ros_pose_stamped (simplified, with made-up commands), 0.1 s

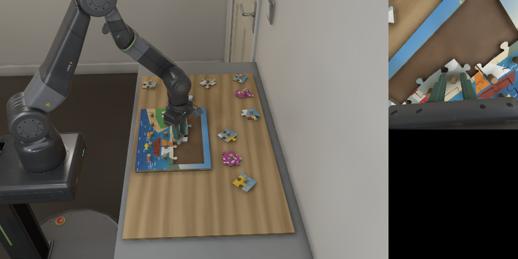R 520 97 39, 0 -1 -100, -62 -78 0, 27. Base. Camera 521 -913 975, 4 74 -67, 100 -6 -1
pose: {position: {x: 0.5203, y: 0.0967, z: 0.0392}, orientation: {x: 0.944, y: -0.329, z: 0.000, w: 0.003}}
gripper: {position: 0.0269}
base: {forward: 0.0000, left: 0.0000, turn_left: 0.000}

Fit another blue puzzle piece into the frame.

pose: {position: {x: 0.5223, y: 0.1042, z: 0.0681}, orientation: {x: 0.949, y: -0.314, z: 0.000, w: -0.002}}
base: {forward: 0.0000, left: -0.0001, turn_left: 0.000}
